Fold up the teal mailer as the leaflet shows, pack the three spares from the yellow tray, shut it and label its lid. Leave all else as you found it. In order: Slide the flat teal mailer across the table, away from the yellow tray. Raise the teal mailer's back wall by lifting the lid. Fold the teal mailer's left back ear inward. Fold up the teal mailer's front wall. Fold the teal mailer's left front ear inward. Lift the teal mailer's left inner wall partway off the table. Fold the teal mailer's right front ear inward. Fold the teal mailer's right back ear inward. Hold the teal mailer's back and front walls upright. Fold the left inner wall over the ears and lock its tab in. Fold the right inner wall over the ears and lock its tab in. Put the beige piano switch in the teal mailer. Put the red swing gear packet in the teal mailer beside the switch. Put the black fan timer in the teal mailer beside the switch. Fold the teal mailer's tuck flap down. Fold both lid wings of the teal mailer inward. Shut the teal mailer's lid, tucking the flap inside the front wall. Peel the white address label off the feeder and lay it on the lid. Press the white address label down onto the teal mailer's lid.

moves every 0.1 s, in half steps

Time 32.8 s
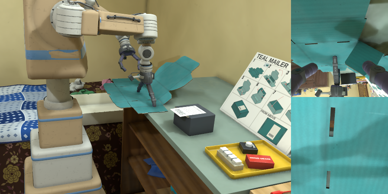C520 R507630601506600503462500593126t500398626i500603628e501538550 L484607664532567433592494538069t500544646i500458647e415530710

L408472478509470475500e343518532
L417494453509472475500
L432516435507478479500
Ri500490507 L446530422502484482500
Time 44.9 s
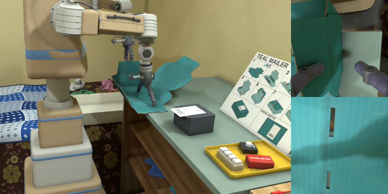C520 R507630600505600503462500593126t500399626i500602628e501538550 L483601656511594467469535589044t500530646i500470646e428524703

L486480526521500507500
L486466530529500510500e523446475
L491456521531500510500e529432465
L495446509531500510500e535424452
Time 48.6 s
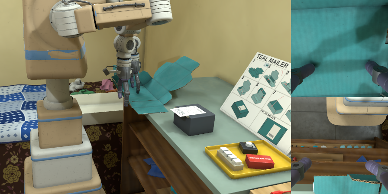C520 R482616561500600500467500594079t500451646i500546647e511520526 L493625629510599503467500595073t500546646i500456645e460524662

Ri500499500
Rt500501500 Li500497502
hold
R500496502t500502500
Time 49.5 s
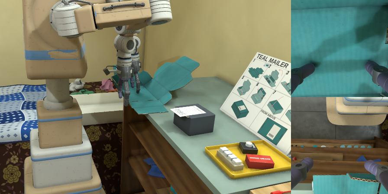C520 R483615562500600500467500594075t500454646i500545647e511520526 L493625629510599503468501595073t500546646i500456646e460524663

R500508498 Li500495502
R504530497 L498512502
R507548495 Lt500501501i500494502
R509554493
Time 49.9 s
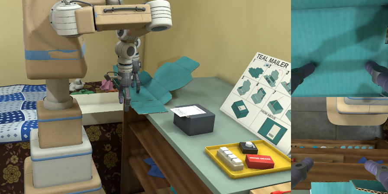C520 R484622561500600500467500594075t500454646i500545647e512525526 L493625629510599502468501595073t500546646i500456647e460524663

R517538494
R533506496e507498479
R546482502e503478476 Li500493501
R549474510e502470482
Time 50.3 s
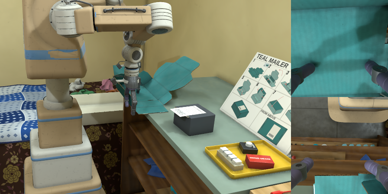C520 R492624561500600500467500594075t500454646i500545647e512527522 L493625629510599503468501595073t500546647i500456647e460524663

R546472522e499476496 Li500492501
R540474531i500501500
R531476542 Lt500502500
R520478551
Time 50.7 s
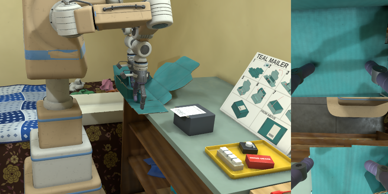C520 R499620567500600500467500594074t500454646i500545647e512522523 L493625629510599503468501595073t500546647i500456647e460524663

R511482554 Li500491501
R501486557
R489492555 Lt500502500
R477498551
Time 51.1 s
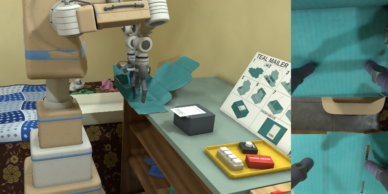C520 R500617580500600500467500594074t500454646i500545647e509522533 L493625629510599503468501595073t500545646i500456647e460524663

R468502546i500502500 Li500490501
R460506541
R456512530i500502499 Lt500503499
R449518520
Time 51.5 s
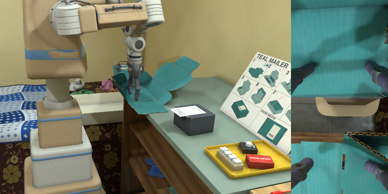C520 R491620588500600500467500594075t500454646i500545646e505524543 L493625629510599502468501595075t500547646i500455647e460524663

R456516510e489508525
R477508503i500502500e492500513
R505496495e505494495 Li500490500
R534484486i500503501e516490474 Lt500500501
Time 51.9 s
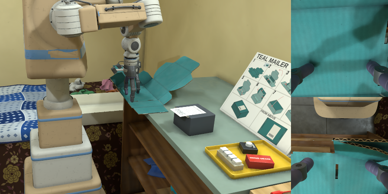C520 R489621589500600500467500594076t500454646i500546646e504525546 L493625629511599502468502595076t500547645i500454646e460524664

R556476475e517482464
R558478459 Lt500500501
R544486453i500499500 Lt500500501i500491501
R528494457i500498500
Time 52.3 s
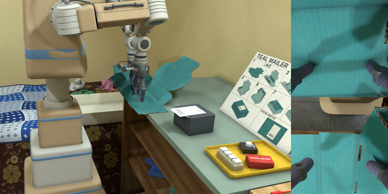C520 R499617581500600500467500594077t500454646i500547647e508521536 L493625629510599503468500595076t500547646i500454646e460524663

R515500460
R508502455 Lt500499500
R503502460
R501500478
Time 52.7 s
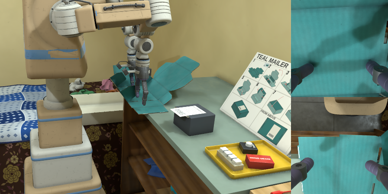C520 R501618573500600500467500594075t500454646i500546647e511521528 L493625629510599503468500595076t500547646i500454646e460524663

R499500494
Li500491502
hold
Lt500498501
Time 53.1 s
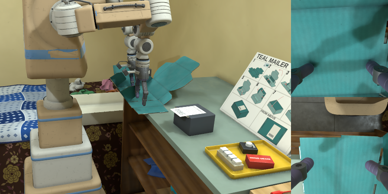C520 R501618573500600500467500594075t500454646i500546647e511522527 L493625629510599502468501595076t500547646i500454647e460524663

hold
R500498498
Lt500499500i500494501
Lt500496499i500504500
Lt500493499i500510499
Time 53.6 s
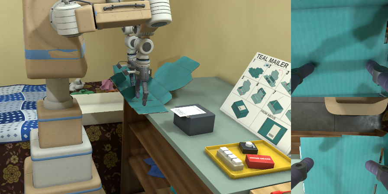C520 R501618572500600500467500594075t500454646i500546647e511522527 L493625629510599503468501595075t500547646i500455646e460524663

hold
R500496498502496500500t500503500i500495500 Lt500494500i500506500
R513488494511472495500t500511500i500488500 Lt500496500i500503501
R528476488520446488500i500488500 L496510503t500497500i500502501
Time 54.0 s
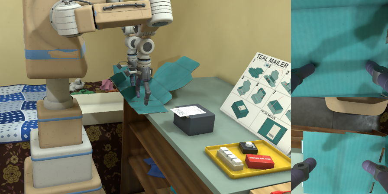C520 R504617572502600506454496589062t500460647i500539647e511521524 L493625629510599503468500595073t500546645i500456645e460524662

R534470484526434487500t500511500i500488500 Li500501501
R536470485528432488500t500508500e505486402 Lt500499501
R540476487528430488500t500507498i500491498e498492405
R545482492528428488500t500504500i500497500 Li500501502
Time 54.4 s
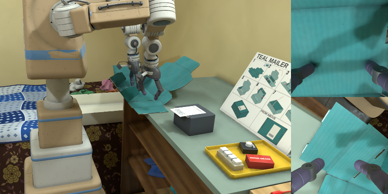C520 R512611569503596527416488552040t500471646i500528646e512518505 L493625629510599504468500595073t500546646i500456645e460524663

R551496499528428488500t500504499i500495499 Li500500501
R556508507526430485500t500512497i500484496
R559514510528430486500t500503500i500496500
R557518513528432488500t500509498i500488497
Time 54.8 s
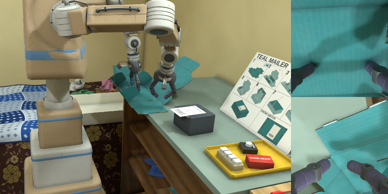C520 R525613571492589546400491501024t500478645i500519645e511523494 L493625629510599504468500595073t500546646i500456645e460524663

R551540529526436487500t500495502i500507503
R538562547524444487500i500507502
R513552554529464494500
R492530549532486504500
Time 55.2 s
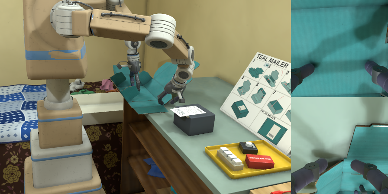C520 R531623579480581556406499467033t500475646i500524646e513535502 L493625629510599504468500595073t500545646i500456645e460524662

R480514542531498508500
R477504535529502510500
R475484519517502506500
R469464504e499482476
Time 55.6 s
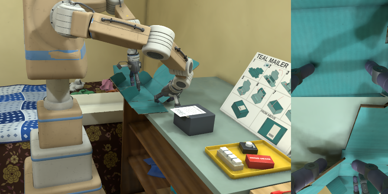C520 R526622586475567570406500466035t500474646i500525646e512543500 L493625629510599504468500595073t500546646i500456645e460524662

R466454502e501468476
R463458507e500472484
R463464519
R464468530
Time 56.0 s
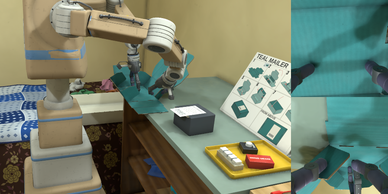C520 R519615588475567570406500467035t500474646i500525646e512537496 L493625629510599504468500595073t500546646i500456645e460524662

R469476538
R474482545t500501500
R483492552
R489502553502500500500
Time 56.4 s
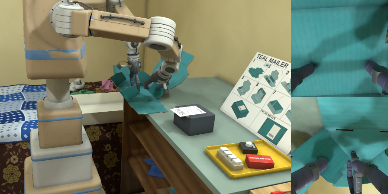C520 R515612598475567570406500467034t500474646i500525646e513536502 L493625629510599504468500595073t500546646i500456645e460524662

R497510552
R502518549
R504526543
R505532535t500499500
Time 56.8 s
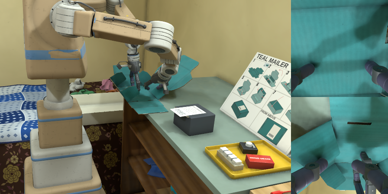C520 R516617608475567570406500466034t500475646i500525646e513541512 L493625629510599504468500595073t500546646i500456645e460524662

R505524523
R501506506
R494482481
R488462456t500498500
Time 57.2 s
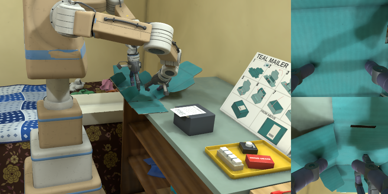C520 R516617607475567570406500467034t500474646i500525646e513542513 L493625629510599504468500595073t500545646i500456645e460524662

R492462438
R499472429t500499500
R509490431
R519502430t500501500e496488455
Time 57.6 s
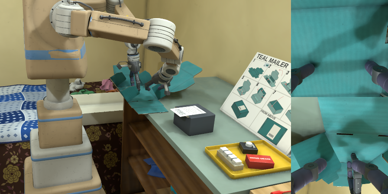C520 R517613592476567571406500467036t500473646i500525646e513537499 L493625629510599504468500595073t500546646i500456645e460524662

R511502433
R496494437
R489492462
hold
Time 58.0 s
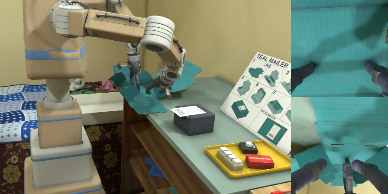C520 R517612581476566571406500467035t500474646i500525646e511535489 L493625629510599504468500595073t500546646i500456645e460524662

R498498500
hold
R498498502t500495500i500505500
R496502501498498500500t500483500i500517500
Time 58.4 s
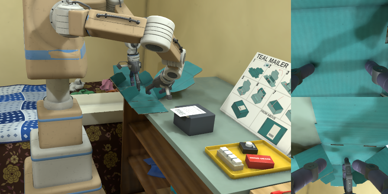C520 R517613581475567570406500467040t500471646i500528647e511535489 L493625629510599504468500595073t500546646i500456645e460524662

R496508503498494500500t500472500i500528500
R497512504498494500500t500466500i500536500
R497514504500494500500t500467499i500538497
R496514503500494500500t500464490i500539489
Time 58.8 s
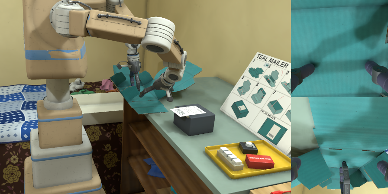C520 R517616582472567569407499462123t500430646i500570646e511536492 L493625629510599504468500595073t500546646i500456645e460524662

R496514503498494500500t500465482i500538481
R496512503498494502500t500474482
R496512503498494502500t500488490
R496512503498494500500
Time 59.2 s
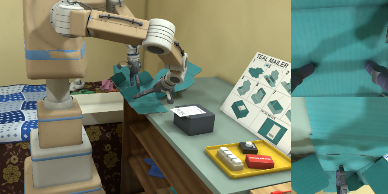C520 R516619582468568566409498458126t500402630i500600630e512538495 L493625629510599504468500595073t500546646i500456645e460524662

R496512503498494500500t500497496i500503498
R496512503498494500500t500498497
R496514503498494500500
R497512504500494500500
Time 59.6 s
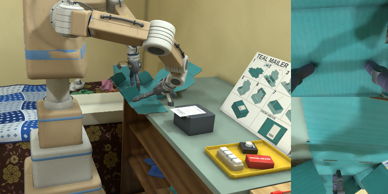C520 R516622583465568564411497454126t500399627i500602628e512539499 L493625629510599504468500595073t500546646i500456645e460524662

R497512504500494500500
R496512503498494502500
R496512503498494502500
R496514503498494500500
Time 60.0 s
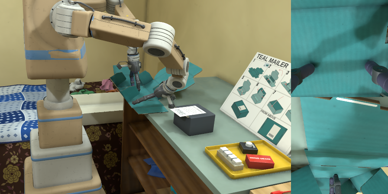C520 R515626583461568562414496450126t500399627i500602628e513541502 L493625629510599504468500595073t500546646i500456645e460524662

R495512505498494500500
R489506523
R482500544
R477498555
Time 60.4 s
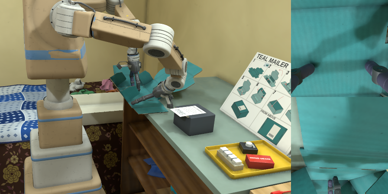C520 R513627589460569560415496448126t500399627i500602628e513543508 L493625629510599504468500595073t500546646i500456645e460524662

R477496553
R477486533504500501500
R479478507508500503500
R474478495512500500500
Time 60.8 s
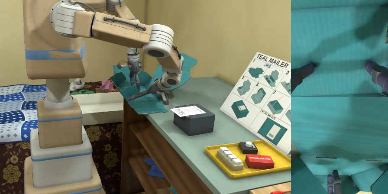C520 R509625594459566563415497448126t500399626i500602628e513544510 L493625629510599504468500595073t500546646i500456645e460524662

R469484492513498494500t500499500
R467490492513500490500
R469496494514502488500
R472500500510508485500
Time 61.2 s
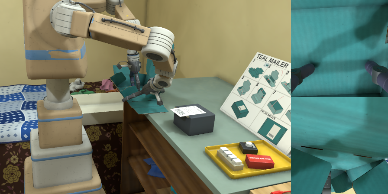C520 R503623593464563569414507449126t500397626i500602628e512544501 L493625629510599504468500595073t500546646i500456645e460524662

R475504509508514485500
R480502517507522491500e494516483
R483498524506528497500e495518493
R487498519504520499500t500501501e496514497
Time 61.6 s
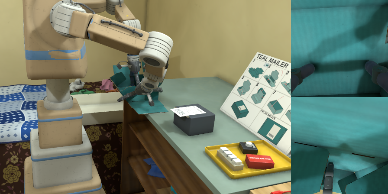C520 R500624597482561577407515466126t500397626i500602628e511548497 L493625629510599504468500595073t500546646i500456645e460524662

Rt500502501e498508500
hold
hold
R500492502497498504500i500494504
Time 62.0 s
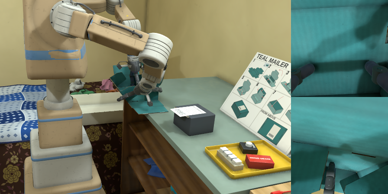C520 R500624597483560578407515468126t500399626i500602629e510549496 L493625629510599504468500595073t500546646i500456645e460524662

R502488500495498507500
R504486499495498507500t500502501i500499500
R506486499497500508500t500505504i500499501
R508486499497500510500t500508506i500495504
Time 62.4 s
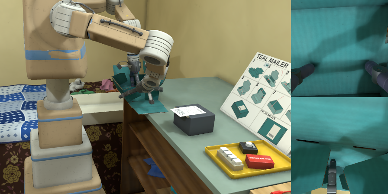C520 R501621597478561576406508467126t500401628i500598631e511547497 L493625629510599504468500595073t500546646i500456645e460524662

R506486497495500509500t500508506i500492506
R504486497495500509500t500508506i500489507
R504488499497500510500
R502492498t500506504i500492504
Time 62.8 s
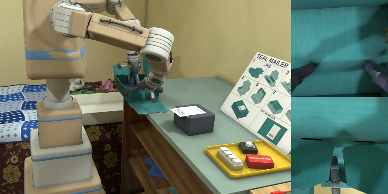C520 R502619596474561575406501466126t500408634i500589637e511545497 L493625629510599504468500595073t500546646i500456645e460524662

R500494500t500509506i500490504
Rt500506505i500495502
Rt500503503i500499500
Rt500501501i500502499
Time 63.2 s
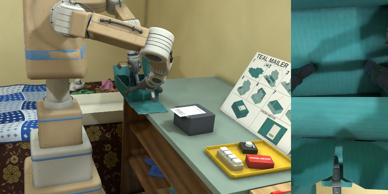C520 R503619595474561575406501467126t500412637i500585639e511544497 L493625629510599504468500595073t500546646i500456645e460524662

Rt500499500i500503498 L496504503t500499500
Ri500503498 L496472501t500501500i500499502e499478496
Rt500499500 L496432501t500502500i500498501e492448503
Ri500501500 L496396499t500503500i500497501e485430504
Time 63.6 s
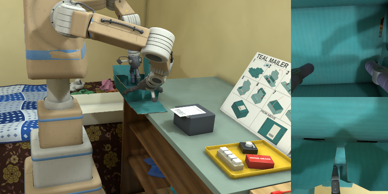C520 R503619596474561575406500467126t500409636i500589636e511544497 L493616629510599504468499595075t500547646i500454646e459519663

Rt500501500 L493388505500500502500e478428513
L479410538494498511500i500498500e469444538
Rt500500499 L464444572489498519500t500501500
L457470597488500515500
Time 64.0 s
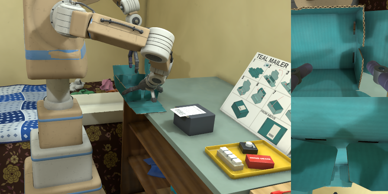C520 R503619595474561575406500467126t500409635i500591636e511544497 L489600636504600500467501594079t500548646i500452647e452507671

L458490607491500505500
L457498609494500499500
L457500609494500497500e427504579
L455502611490500497500e417506576
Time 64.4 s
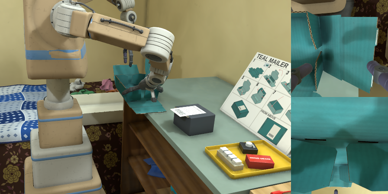C520 R502619596474561574406500467126t500409635i500591636e511544497 L481599660503600494467506594080t500548646i500452647e438507691

L457504609484500496500
L460512608469500490500
L460528606454500484500e383574573
L464558590446500481500e413586551
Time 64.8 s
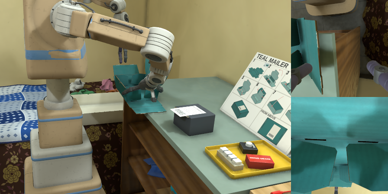C520 R502619596474561574406500467126t500408634i500591636e511544497 L472604685511593466469536588080t500549646i500452647e414516708

L473576569450500481500e456584527
L485550538472500486500
L494518511
hold
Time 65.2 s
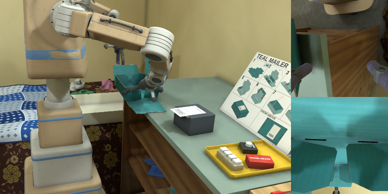C520 R503619596474561574406500467126t500408634i500591636e511544497 L470614692518584450472554580080t500549646i500452647e408527712

hold
L498496498
hold
L500502486498498498500t500488500i500512500
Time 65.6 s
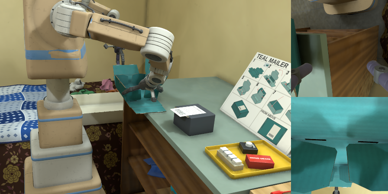C520 R502619596474561574406500467126t500408634i500591636e511544497 L470614692518585450472553580079t500548646i500452647e407527712

R498498498 L504514466495496493500
L508522453492496487500t500490500i500512500
L509526447490496485500t500498500i500502500
L510506453491498489500t500493499i500511499
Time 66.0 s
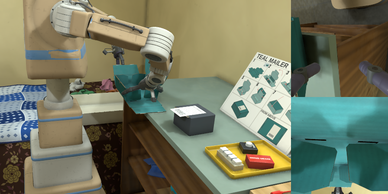C520 R502619596474561574406500467126t500408634i500591636e511544497 L471619682526580445475560576056t500537646i500464647e404532712

L511476463496502497500t500496500i500505500
L512458467t500495500i500505500
L517456464501502504500t500493499i500510498
L516460458503502506500t500485496i500521494
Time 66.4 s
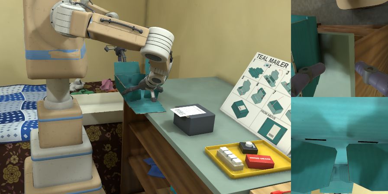C520 R502619596474561574406500467126t500408634i500591636e511544497 L475611675524580445475560576037t500528645i500475645e405530712

L516464454505504505500t500500501i500498500
L518468452507504505500t500505501i500490502
L521472448511502508500t500508502i500484504e548476486
L519478448515502510500i500489502e557470481
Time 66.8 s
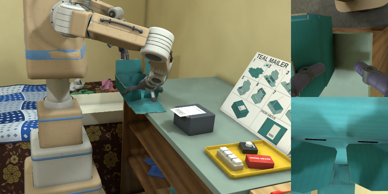C520 R502619596474561574406500467126t500408634i500591636e511544497 L479605665519585450473553580044t500530646i500470647e412526710

L519482446517502510500i500493501
Ri500499500 L516488458515502508500
L507492479
Li500499500
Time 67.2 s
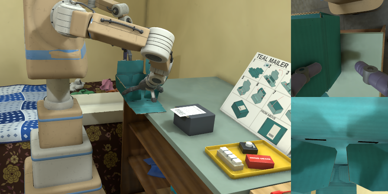C520 R503619596474561574406500467126t500408634i500591635e511544497 L482604658514589457472545585048t500531646i500466647e422522706

Li500501500
Rt500501501i500498501
Rt500503503i500494504 L499498496i500502500
Rt500506504i500489506 L501498494i500502500
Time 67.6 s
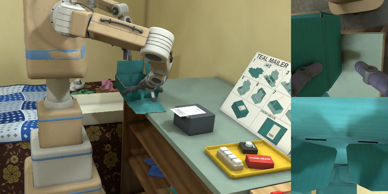C520 R502619596474561574406500467126t500408635i500590636e511544497 L482604658515589457472545585047t500531646i500467647e422522706

R499498496t500509505i500485507 Li500503500
L501496494
R499498496t500508504i500488506
R501498494 L501498494i500501499
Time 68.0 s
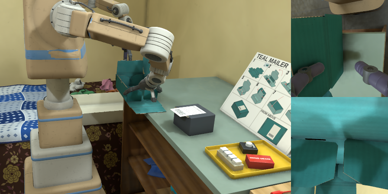C520 R502619595474561574406500466126t500415639i500582640e511544496 L482603657515589457472545585044t500531646i500470647e422522706

L504498482494500499500
Rt500505503i500490505 L511498463486500496500
L512508451475502491500
Rt500505503i500489505 L512522453463502487500
